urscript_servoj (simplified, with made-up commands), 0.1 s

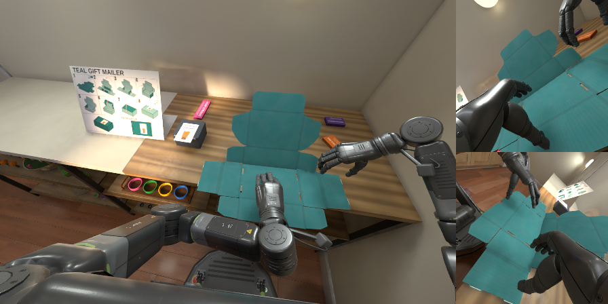R joints 33 51 -13 91 93 -98 -67, 426 -334 891, 0 4 -100, 6 100 4, 73, tips 15 3 125, 21 91 126, 4 91 125, -12 91 121, -27 91 108. L joints 36 -2 -86 116 -30 -111 73, 329 -106 861, 40 -1 -91, -91 2 -40, 96, tips 15 12 123, 21 -106 124, 4 -106 126, -13 -107 122, -28 -105 102. Torso joints 281. Base. Head 6 48. Camera 93 5 1366, 63 7 -78, 10 -99 -1
right: servoj([0.5775, 0.8830, -0.2187, 1.5825, 1.6212, -1.7155, -1.1741])
right: rq_move(62)
right: set_thumb([0.015, 0.003, 0.125])
right: set_index([0.021, 0.091, 0.126])
right: set_middle([0.004, 0.091, 0.125])
right: set_ring([-0.012, 0.091, 0.121])
right: set_little([-0.027, 0.091, 0.108])
left: servoj([0.6291, -0.0277, -1.5035, 2.0169, -0.5183, -1.9317, 1.2731])
left: rq_move(0)
left: set_thumb([0.015, 0.012, 0.123])
left: set_index([0.021, -0.106, 0.124])
left: set_middle([0.004, -0.106, 0.126])
left: set_ring([-0.013, -0.107, 0.122])
left: set_little([-0.028, -0.105, 0.102])
set_torso([0.281])
set_base([0.000, 0.000, 0.0000])
set_head([0.1043, 0.8380])

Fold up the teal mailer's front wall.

right: servoj([0.5655, 0.8451, -0.2465, 1.6602, 1.5865, -1.6791, -1.0973])
right: rq_move(61)
right: set_thumb([0.015, 0.003, 0.124])
right: set_middle([0.004, 0.090, 0.125])
right: set_little([-0.027, 0.093, 0.108])
left: servoj([0.6003, 0.0147, -1.5035, 2.0696, -0.5427, -1.8757, 1.2300])
left: rq_move(35)
left: set_thumb([0.015, 0.001, 0.125])
left: set_index([0.021, -0.092, 0.126])
left: set_middle([0.004, -0.096, 0.125])
left: set_ring([-0.013, -0.096, 0.122])
left: set_little([-0.028, -0.097, 0.106])
set_base([0.000, 0.000, 0.0001])
